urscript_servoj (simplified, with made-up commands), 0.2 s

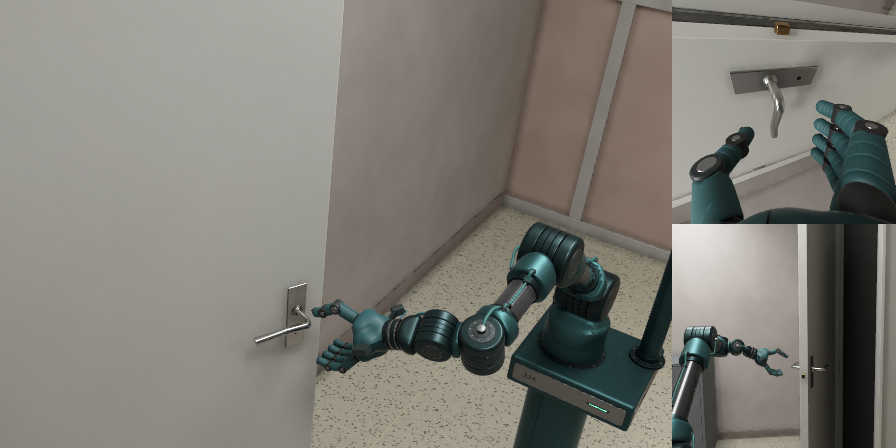R joints 3 47 65 74 18 -156, 683 -341 1096, 8 -92 -39, -2 39 -92, 73, tips 0 -47 145, 35 44 146, 12 44 146, -12 44 146, -35 44 146. Camera 1794 337 2134, -73 -45 -51, -55 83 7
servoj([0.0514, 0.8203, 1.1366, 1.2942, 0.3181, -2.7273])
rq_move(108)
set_thumb([0.000, -0.047, 0.145])
set_index([0.035, 0.044, 0.146])
set_middle([0.012, 0.044, 0.146])
set_ring([-0.012, 0.044, 0.146])
set_little([-0.035, 0.044, 0.146])

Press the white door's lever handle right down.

servoj([0.0476, 0.8498, 1.1108, 1.3192, 0.2886, -2.7341])
set_thumb([0.000, -0.047, 0.144])
